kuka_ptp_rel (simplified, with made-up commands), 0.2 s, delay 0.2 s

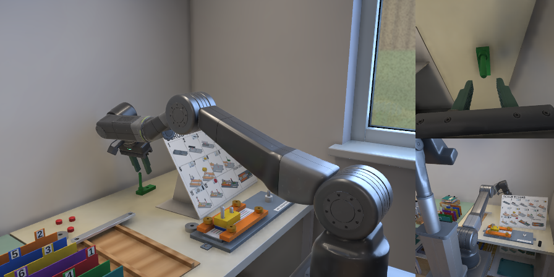R joints 2 79 16 -22 83 84, 838 -168 90, 4 -37 -93, 99 11 0, 41. Torso joints 442. Base. Camera -115 690 508, 59 -77 -24, -80 -61 -1

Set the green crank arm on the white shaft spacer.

PTP_REL {A1 0.01, A2 1.46, A3 1.14, A4 -0.21, A5 -2.43, A6 1.00}
